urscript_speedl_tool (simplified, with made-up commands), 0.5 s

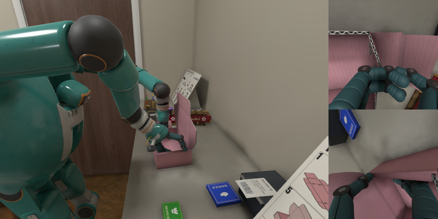R 45 367 557, 69 72 8, -71 64 30, 39, tips 0 -31 146, 12 21 145, -12 29 147. L -12 400 769, 1 98 18, -13 -18 98, 0, tips 0 31 129, 12 23 92, -12 22 91. Base. Camera 425, -1 33 94, 100 2 0

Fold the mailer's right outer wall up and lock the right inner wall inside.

right: speedl(in_tool([-0.044, -0.023, -0.061, -0.22, 0.31, 0.57]), a=5)
right: rq_move(203)
right: set_thumb([0.000, -0.036, 0.010])
right: set_index([0.000, 0.034, 0.010])
right: set_middle([0.000, 0.000, 0.000])
left: speedl(in_tool([0.000, 0.000, 0.000, 0.00, 0.00, 0.00]), a=5)
left: rq_move(255)
left: set_thumb([0.000, 0.000, 0.000])
left: set_index([0.000, 0.000, 0.000])
left: set_middle([0.000, 0.000, 0.000])
set_base([0.000, 0.000, 0.000])
